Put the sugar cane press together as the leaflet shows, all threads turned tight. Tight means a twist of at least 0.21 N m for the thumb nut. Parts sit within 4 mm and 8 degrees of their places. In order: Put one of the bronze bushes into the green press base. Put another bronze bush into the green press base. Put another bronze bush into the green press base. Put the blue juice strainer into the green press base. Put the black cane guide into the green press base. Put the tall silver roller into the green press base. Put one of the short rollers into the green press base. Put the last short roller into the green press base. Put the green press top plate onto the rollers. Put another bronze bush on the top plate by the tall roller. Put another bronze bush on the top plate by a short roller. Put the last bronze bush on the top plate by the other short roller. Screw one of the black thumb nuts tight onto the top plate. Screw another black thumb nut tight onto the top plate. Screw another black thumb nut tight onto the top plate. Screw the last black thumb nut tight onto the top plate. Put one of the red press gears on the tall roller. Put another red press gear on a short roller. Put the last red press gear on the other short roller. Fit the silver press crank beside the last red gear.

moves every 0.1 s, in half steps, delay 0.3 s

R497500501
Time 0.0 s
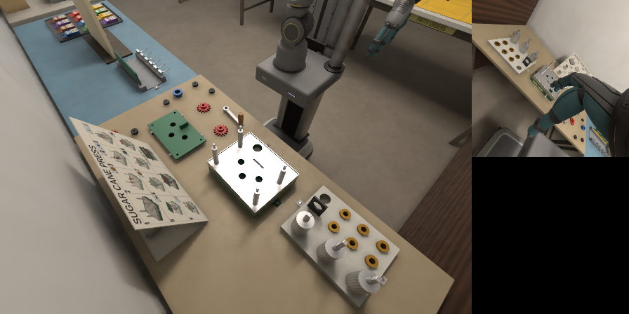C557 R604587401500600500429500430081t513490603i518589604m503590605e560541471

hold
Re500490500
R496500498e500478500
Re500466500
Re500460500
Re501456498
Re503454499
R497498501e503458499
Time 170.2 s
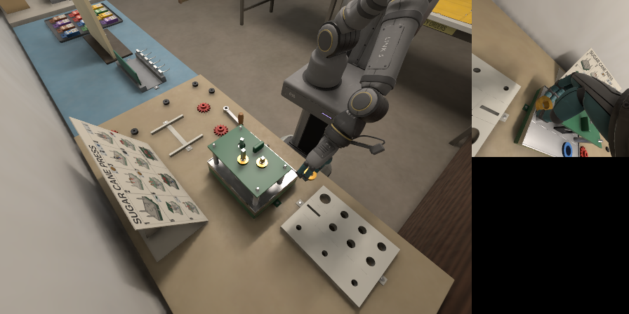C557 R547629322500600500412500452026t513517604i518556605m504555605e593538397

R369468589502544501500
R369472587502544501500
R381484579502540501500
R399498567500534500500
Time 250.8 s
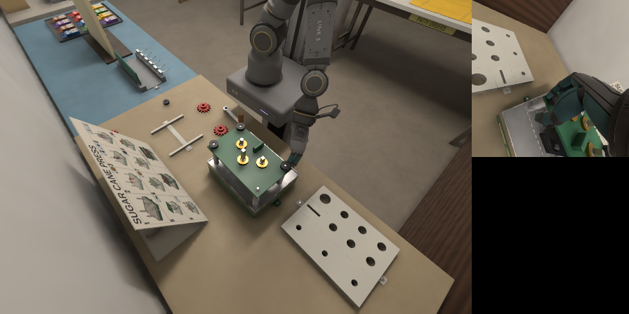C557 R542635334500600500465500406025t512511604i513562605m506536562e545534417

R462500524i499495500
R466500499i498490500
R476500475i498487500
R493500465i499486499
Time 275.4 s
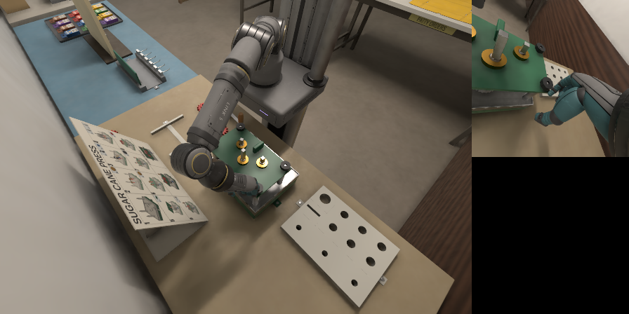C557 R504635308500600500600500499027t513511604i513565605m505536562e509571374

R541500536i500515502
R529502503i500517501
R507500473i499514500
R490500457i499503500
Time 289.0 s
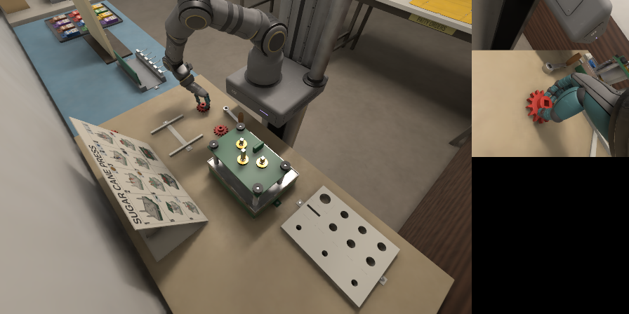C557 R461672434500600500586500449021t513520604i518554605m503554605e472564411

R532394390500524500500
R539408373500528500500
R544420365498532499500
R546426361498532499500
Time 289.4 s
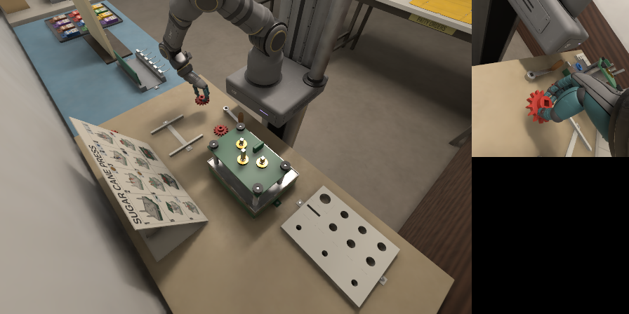C557 R463655427499600500583501445021t513521604i518554606m503554605e483551409

R550430361498534499500
R554434358499534497500
R556436359499536497500
R558438357498536499500
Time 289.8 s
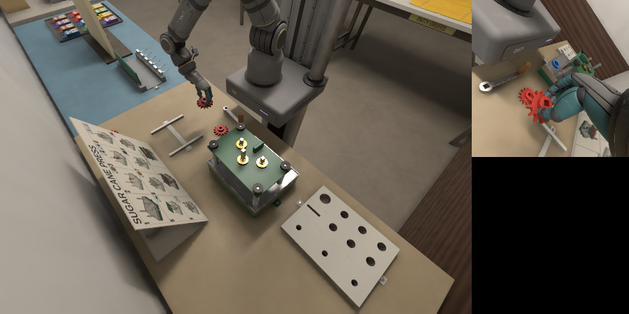C557 R470641405499600500573501431021t513521604i518554606m503554605e502537411

R560438358498536499500
R564438360497536501500
R567440361498536499500
R569442362497538501500
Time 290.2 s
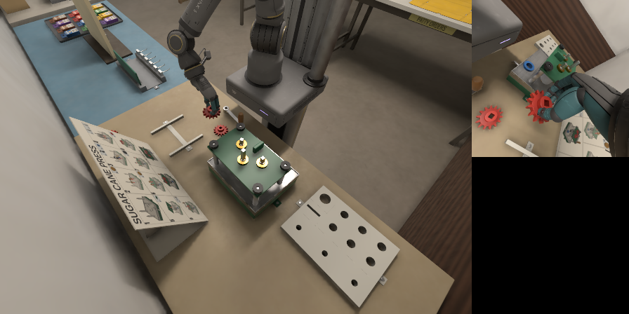C557 R479630382500600501558501418021t513521604i518554606m503554605e515531422

R573446363497538501500
R573450368497536501500
R567466385498532499500
R553486407498526499500
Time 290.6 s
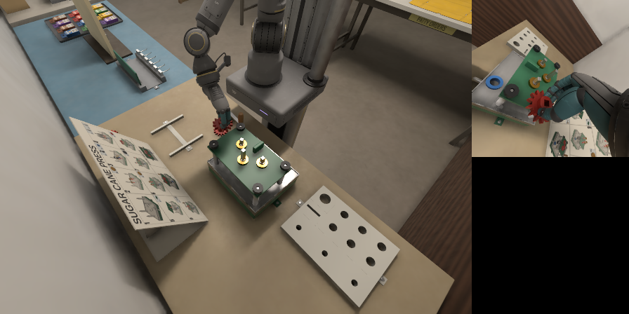C557 R491620359500600501540501408021t513521604i518554606m503554605e520529429

R533510440498518499500
R517524470
R505522489
R499512497
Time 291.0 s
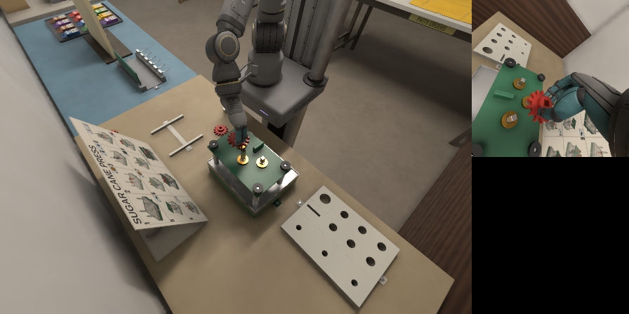C557 R502614340500600501522501402021t513521604i518554606m503554605e522529426

hold
hold
R497500501
hold
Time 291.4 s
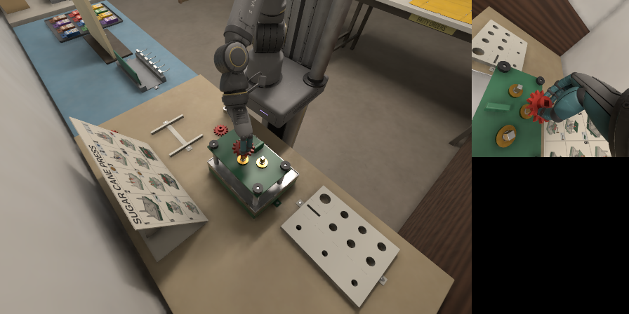C557 R505618336500600500518500402021t513521604i518554606m503554605e523530422

hold
R497500501
R498502499500502500500
R498506499
R500506500
R499506502
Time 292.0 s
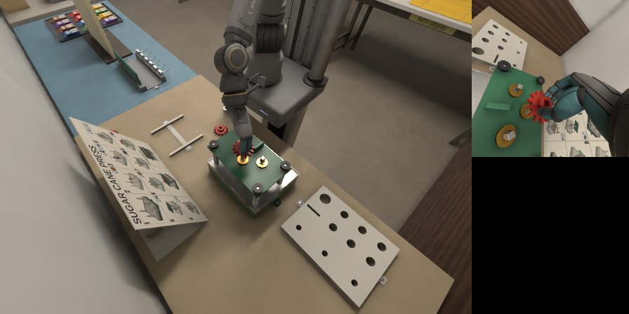C557 R505618336500600500518500402021t513521604i518554606m503554605e523530422

R497504501
R497504501
hold
hold
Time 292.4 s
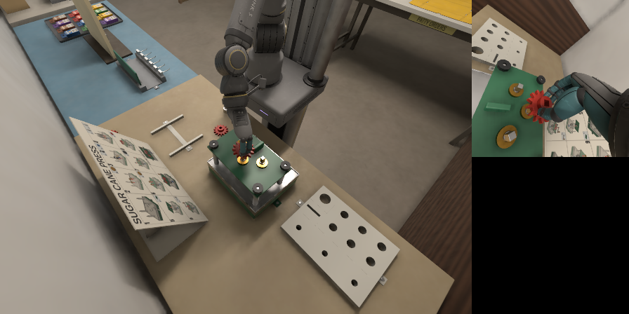C557 R505619336500600500517500401021t513521604i518554606m503554605e523530422

hold
R498506499497498501500
R498512499496498500500t503518495i498486495
R497518501
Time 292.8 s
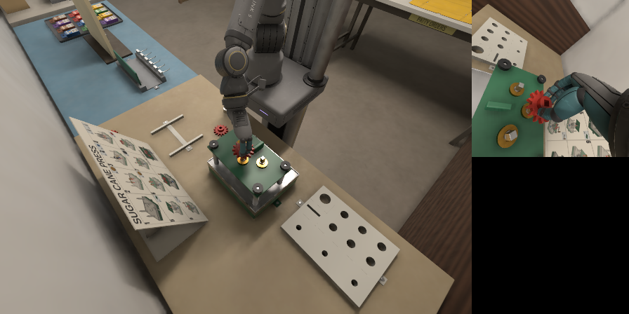C557 R505620336500600500517500401021t513521604i518554606m503554605e523530421

R497520501
R497520501
R498522499
R498522499
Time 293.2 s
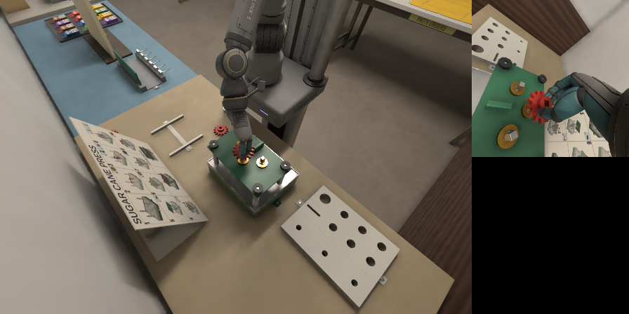C557 R505622336500600498518498402021t513520604i517554606m503553605e522530420

R498522499
R498520499
R498520499
R498520499
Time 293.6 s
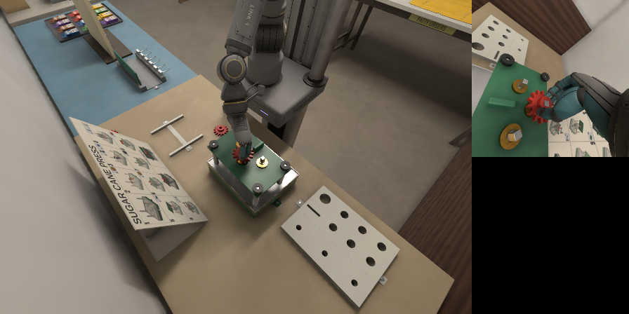C557 R505625336500600498518498402021t514520605i517554606m503553605e522531418

R498520499
hold
Rt501519495i500487496m501496499
R498502499
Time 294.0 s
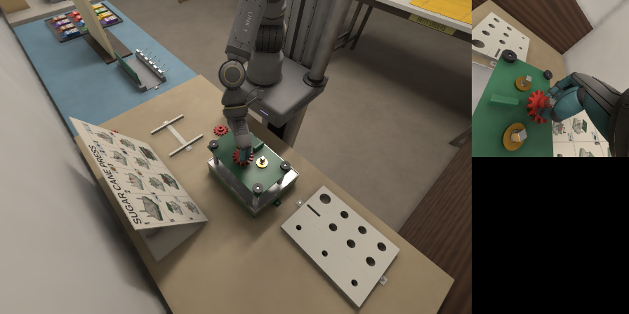C557 R505629336500600498518498402021t514520605i517554606m503553605e522531415

hold
hold
hold
Rt500509498i500493498m500498499
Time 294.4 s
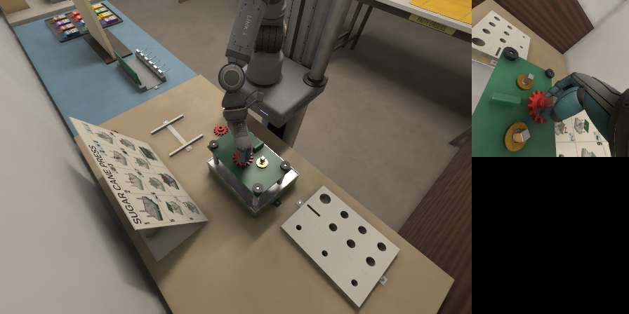C557 R505630336500600498518498402021t514520605i517554606m504553605e522532414

R498500499t500499500i500499500m500499500
R498498499500502500500i500501500m500501500
Rt500499500i500502500m500502500
R497496501t500499500i500503500m500503500
R497494501498502499500t500498500i500503500m500503500
R497482501t500493499i500509499m500510500
R497466501t500488499i500513499m500514500
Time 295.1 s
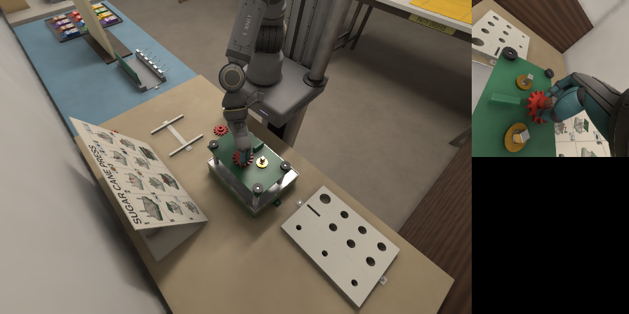C557 R505630336500600498517498401025t513517605i518556606m504555605e522532414

R496440505500498500500t500490500i500513500m500514500
R493426512500494500500t499495500
R480436533502482501500
R465462559502470501500
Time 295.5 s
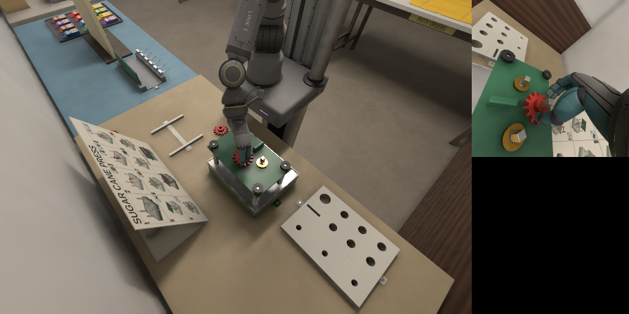C557 R504627336500600498516498401045t513509604i518567605m503566605e522531416

R448498591503456499500
R442526615503448499500
R440546631503442499500
R445558640502442501500
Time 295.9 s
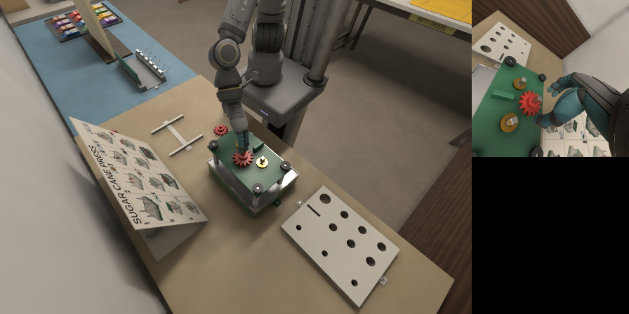C557 R501618342500600498527498404053t513507604i518572606m503572605e522529425

R450564644502442501500
R456570644502446501500
R462576642503448499500e460518438
R467584638503452499500
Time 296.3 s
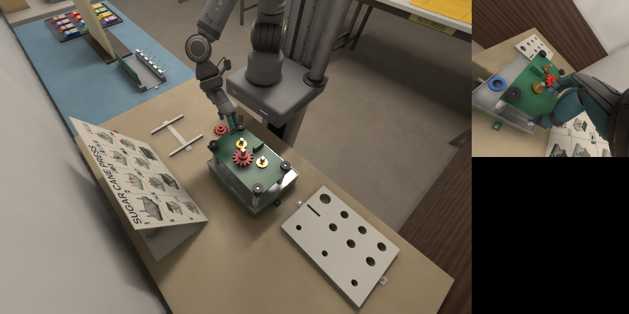C557 R491625363500600499556499417053t513507604i518572606m503572605e519529425

R473598625503458499500
R478614608502464501500
R485624578502474501500
R492622546
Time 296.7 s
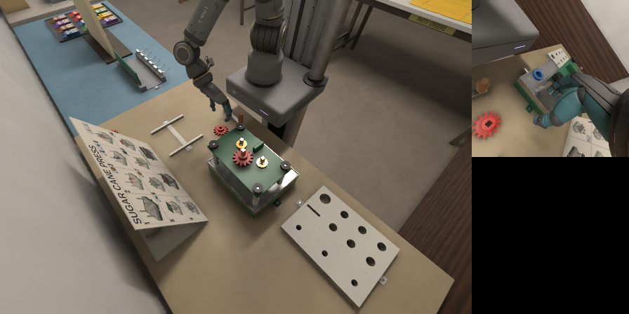C557 R485638386500600499578500437053t513507604i518572606m503572605e513532417

R495600522
R499572508500498500500
R498540504
hold
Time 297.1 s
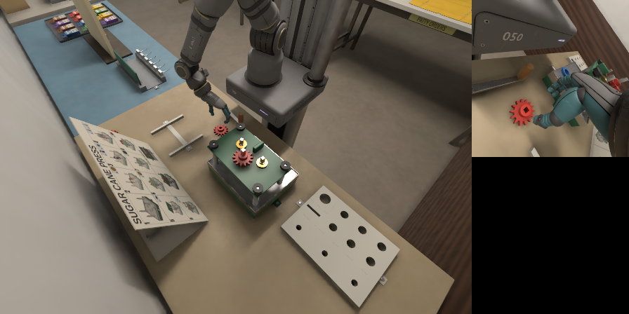C557 R483657399500600500586500448053t513507604i518572606m503572605e500542403

hold
hold
hold
R500508500t500506500i500496500m500495500
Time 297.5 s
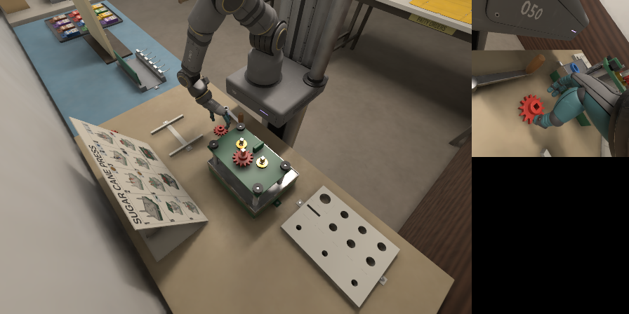C557 R483665399500600500586500449053t513507604i518572606m503572605e494549398

R500520500
R500532500t500506500i500496500m500495500
R499538502t500505500i500496500m500495500
R499536502t500504500i500495500m500495500
R500530500t500504500i500495500m500495500
R500518500t500504500i500494500m500495500
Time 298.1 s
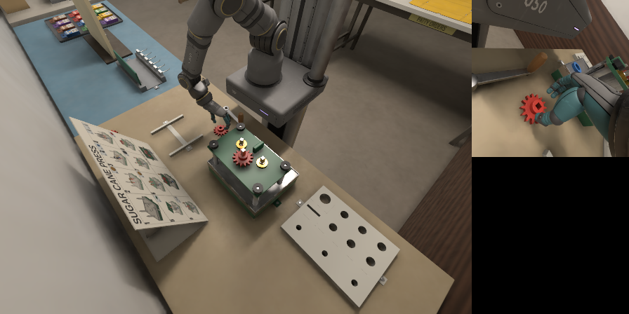C557 R483667399500600500586500449044t513512604i518569606m504568605e492551397

R498510499i500494500m500495500
Rt500504500i500494500m500495500
Rt500504500i500494500m500495500
Rt500504500i500493500m500495500
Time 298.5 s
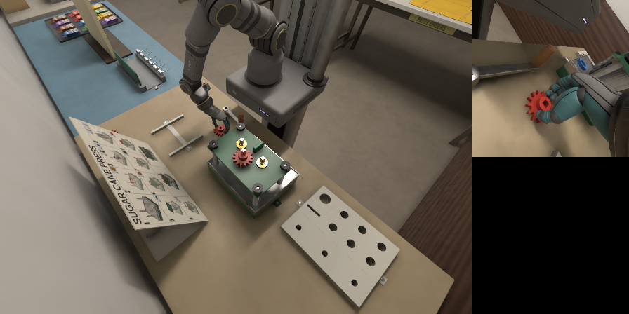C557 R483673399500600500586500449033t513516604i518563606m504561605e489555396

Rt500501500i500498499m500495500
R499500502t500499500i500499499m500495500
Rt500505499i500494498m500499499
Rt501513497i500490498m500498498
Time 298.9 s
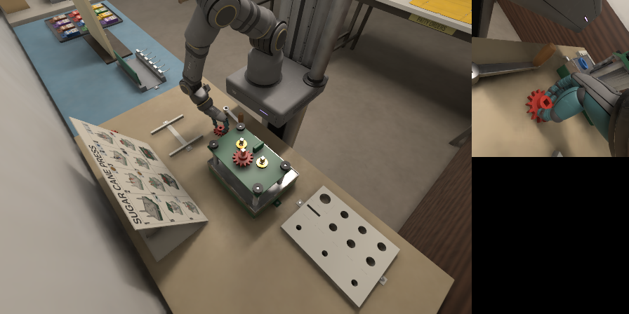C557 R483673399500600500586500449024t513520605i518557606m504556605e489556396

Rt501515497i500490498
R500500500
Rm500497499
Ri499490497
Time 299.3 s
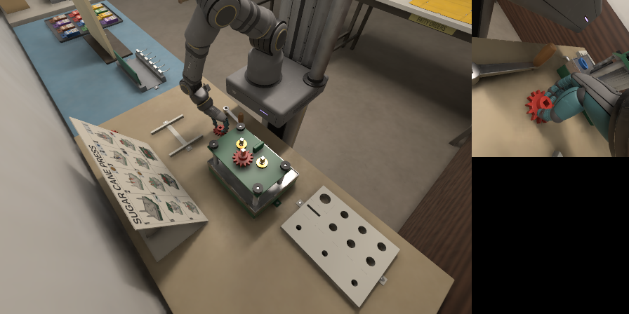C557 R483673399500600500586500449022t513519604i518555605m503554605e488556396

Rt502514496
R500492500
R500480500t502515496i499489497m500496499
R500452500
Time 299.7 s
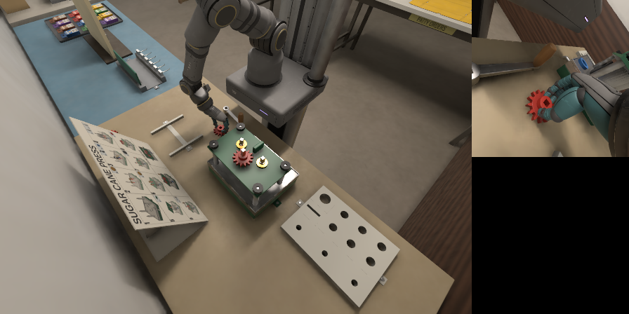C557 R483673399500600500586500449021t512520604i518555606m503554605e488556396

R498420499
R502386496t502515496i499488496
R505360487t502517495i499487496m501495498
R515350474500502500500t503518495
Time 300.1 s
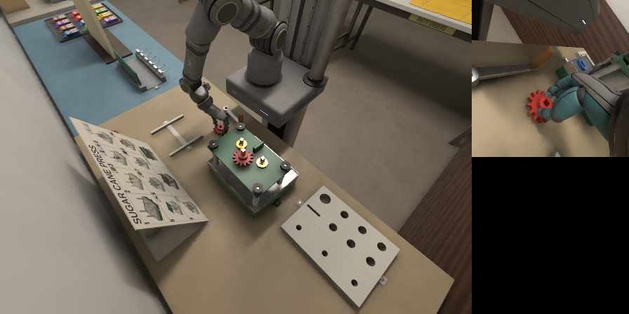C557 R483670399500600500586500449021t512521604i518555606m503554605e490553396

R525352454500504500500
R537368431501506498500
R549386407501506498500
R558404390501508498500
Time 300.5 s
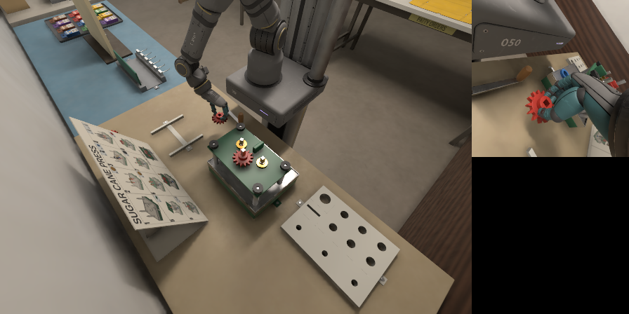C557 R484650397499600500586500449021t513521604i518555606m504554605e504538407

R565420378500510500500
R570434371500510500500
R572444365498510499500
R574452362498510499500
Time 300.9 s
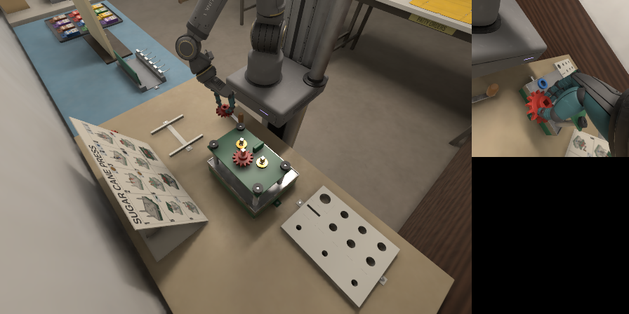C557 R491629384499600500584501446021t513521604i518555606m504554605e517530424

R574460360499512497500
R574470362498512499500
R572480365498510499500
R563500383498508499500
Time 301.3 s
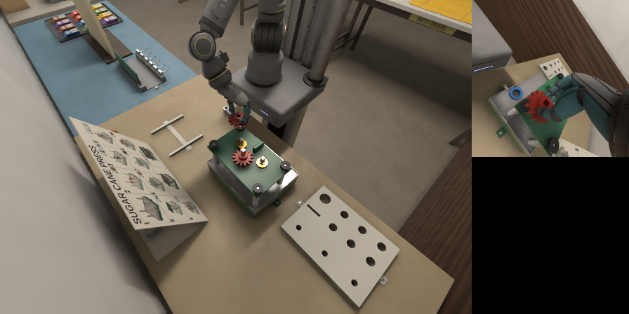C557 R503619363499600501581501442021t513521604i518555606m504554605e520529426

R548526409498508499500
R529544440
R512550470
R503540488
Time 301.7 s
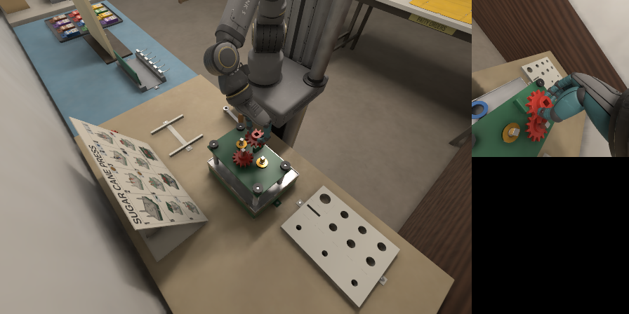C557 R515615341499600501578501437021t513521604i518555606m504554605e522531416

hold
hold
R497502501
hold
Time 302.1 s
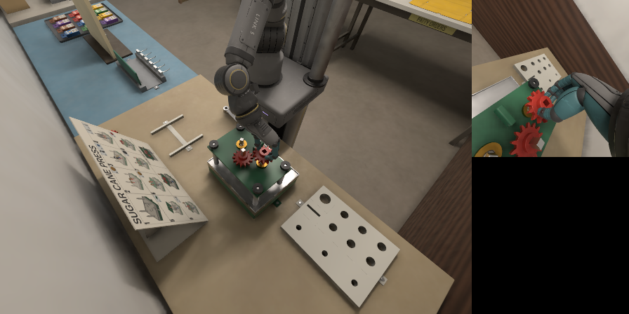C557 R519623333499600500576501435021t513521604i518555606m504554605e523534408

hold
R497498501
hold
hold
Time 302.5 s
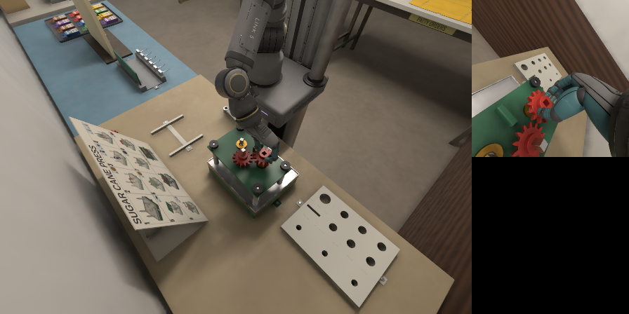C557 R519624333499600500576501435021t513521604i518555606m504554605e523534408

R496496500
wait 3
R499500502501496498500
R501502503501494498500
R499504502500494500500
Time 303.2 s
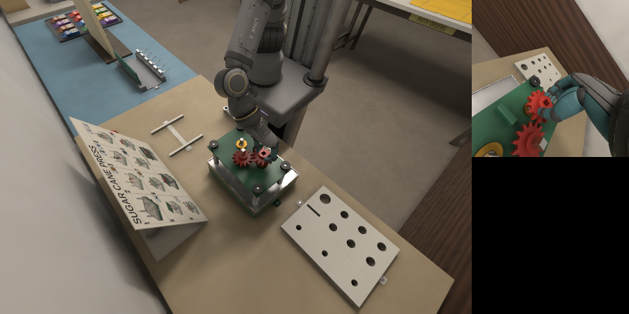C557 R519624333499600500576501435021t513521604i518555606m504554605e523534408

R499506502500496500500
R499506502
R499506502
hold
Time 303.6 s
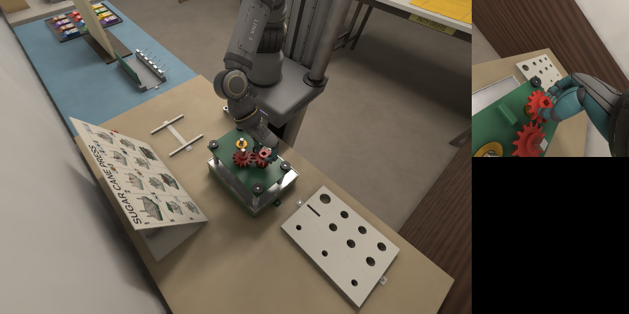C557 R519624333500600500578500437021t513521604i518555606m504554605e523534407

hold
hold
hold
R497502501497486497500
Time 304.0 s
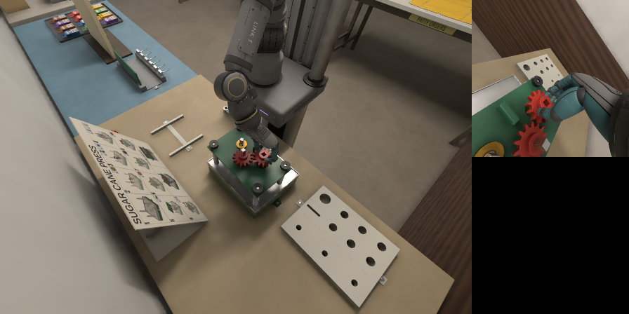C557 R519626333500600500578500438021t513521604i518555606m504554605e523535406

R498504499498472495500e500514474
R498508499498472495500
R498508499
Rt500518495
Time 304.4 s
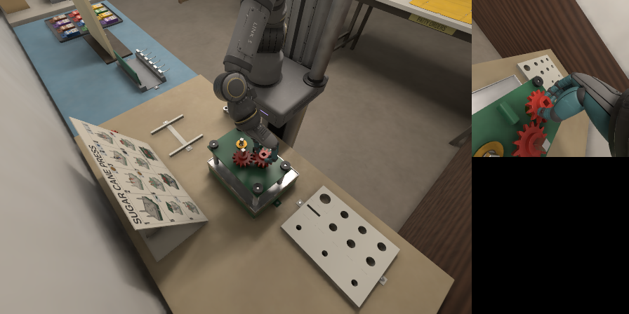C557 R519626333500600500580500441021t513521604i518555606m504554605e522535406

hold
hold
hold
hold
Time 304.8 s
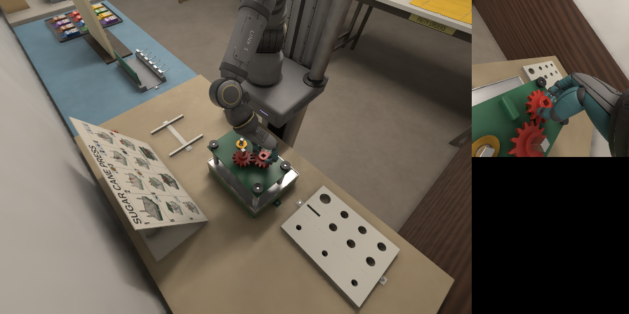C557 R519627333502600499586498449021t514521604i518555606m504553605e522537402

hold
hold
hold
hold
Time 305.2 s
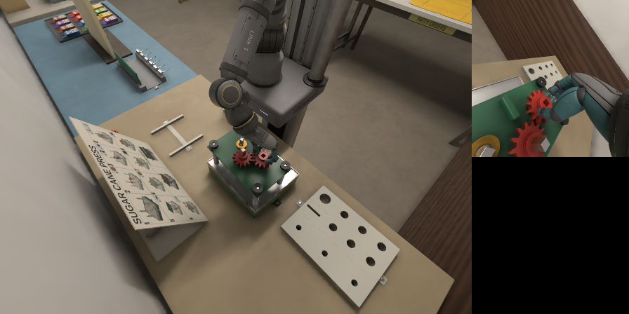C557 R519627333502600499586498449021t514521604i518555606m504553605e522537402

R500500500
R500502500498500499500
R500506500
R498508499498498499500
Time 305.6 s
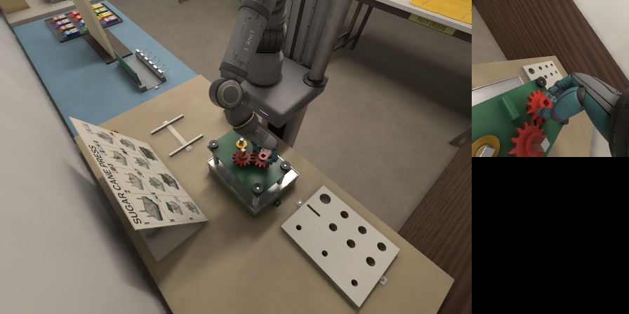C557 R519627333502600499586498449021t513521604i518555606m504553605e522537402

R498508499
R498508499
R500508500
R500508500
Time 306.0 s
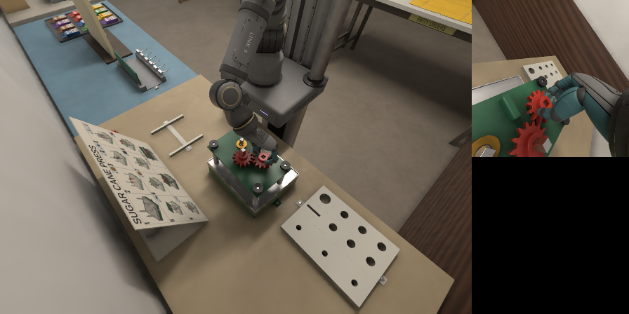C557 R519628333502600499586497449021t513521604i518555606m504553605e522537402

R499506502
R497504501
hold
hold
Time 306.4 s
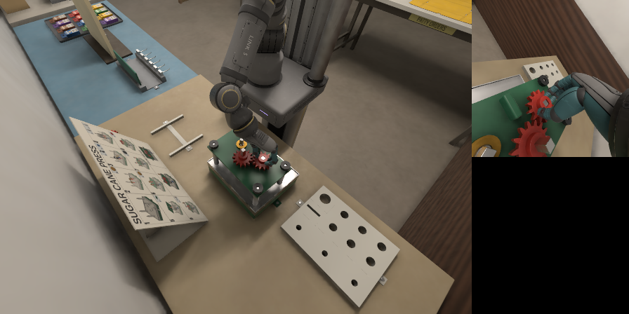C557 R519630333502600499586497450021t513521604i518555606m504553605e522538401

hold
R500500500500502500500t500509498i499493498m500498499
R500498500t499500500i500499500m500499500
Rt500499500i500501500m500501500
R498498499500502500500t500499500i500502500m500502500
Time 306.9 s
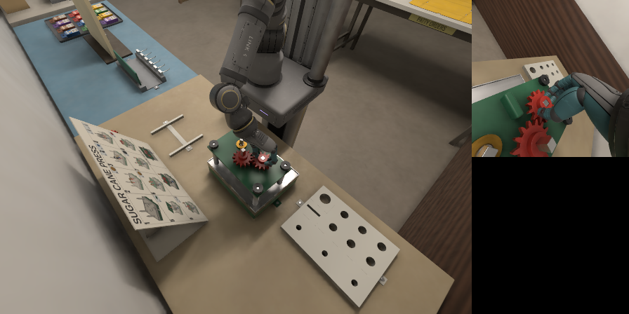C557 R519630333502600499586497450021t513521604i518555606m504553605e522538400

R498496499t500499500i500503500m500503500
R498494499t500498500i500503500m500503500
R497482501t500493499i500509499m500509500
R497468503500502500500t500486499i500513499m500514500
R489446506500504500500t500489500i500513500m500514500
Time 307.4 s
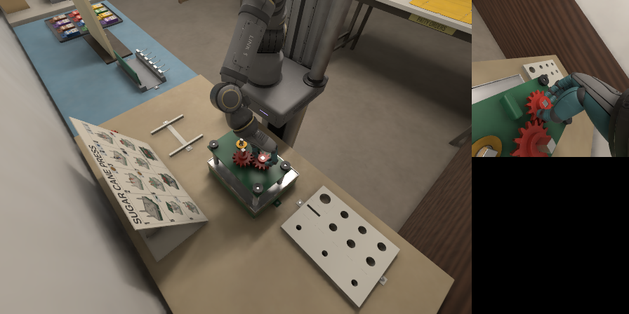C557 R519630333502600499586497449026t513517605i518557606m504555605e522538401

R476434512500510500500t500495500
R447440524500522500500
R415456539500534500500
R383478554500548500500
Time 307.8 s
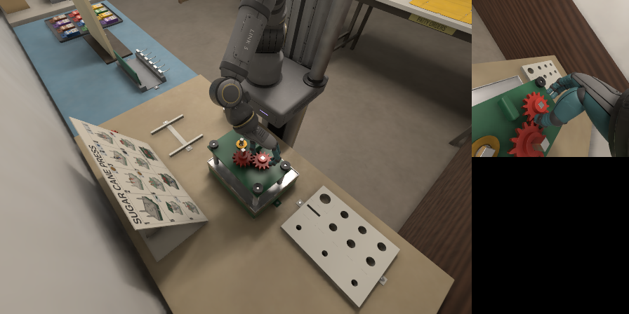C557 R519626333502600498585497448050t513506604i518569605m504568605e522536403

R364492563500556500500
R355502568500560500500
R351508569502560501500
R351510569502560501500
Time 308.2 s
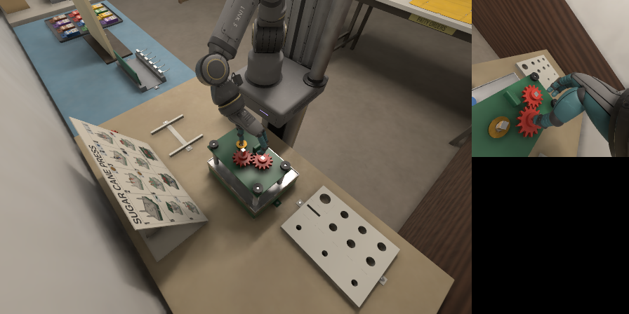C557 R507618338502600498575497434054t513506604i518572606m504572605e521533412

R351512569502562501500
R352514567502562501500
R354516566502560501500
R366516560502554501500
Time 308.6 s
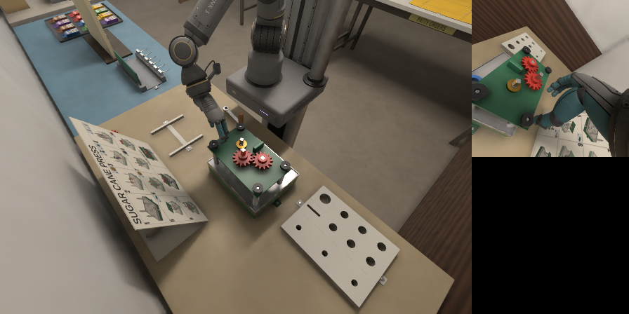C557 R483618349501600498549497413054t513506604i518572606m504572605e517532416

R383514554502548501500
R414510541501536503500
R441506528499524502500
R468502515499512502500
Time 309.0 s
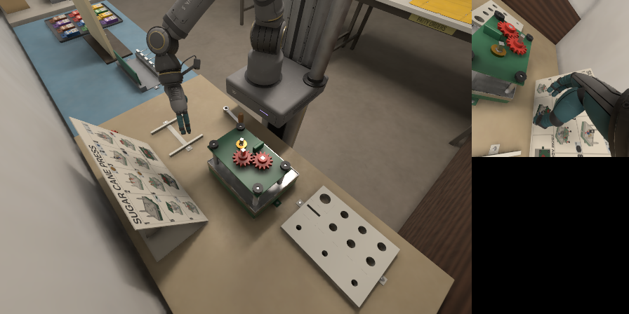C557 R459621360501600498516498401054t513506604i518572606m504572605e512533413

R486500507500506500500
hold
hold
hold
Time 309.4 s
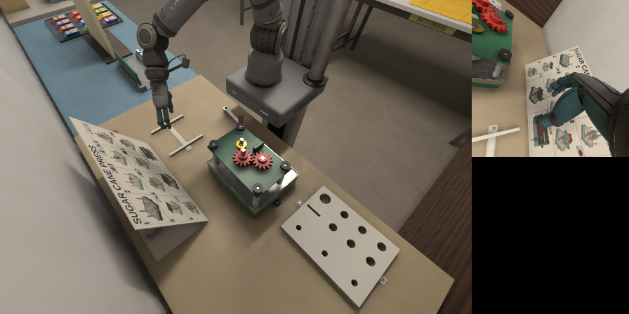C557 R447622366500600498499498400054t513506604i518572606m504572605e508535411

R498500499
B501500500
B509500500
B521499500
B529499500
